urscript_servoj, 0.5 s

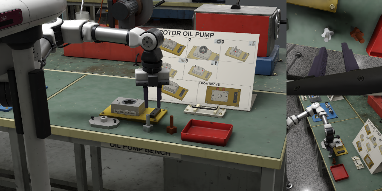R joints -27 102 87 113 78 88 64, 625 -230 954, 0 0 -100, 50 -87 0, 30. Torso joints 626. Base. Camera -720 -910 1552, 83 44 -35, 46 -89 -2
servoj([-0.4651, 1.7805, 1.5205, 1.9757, 1.3540, 1.5368, 1.1108])
rq_move(185)
set_torso([0.626])
set_base([0.000, 0.000, 0.0000])

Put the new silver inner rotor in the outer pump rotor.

servoj([-0.5080, 1.7801, 1.5167, 2.0166, 1.3531, 1.5320, 1.0869])
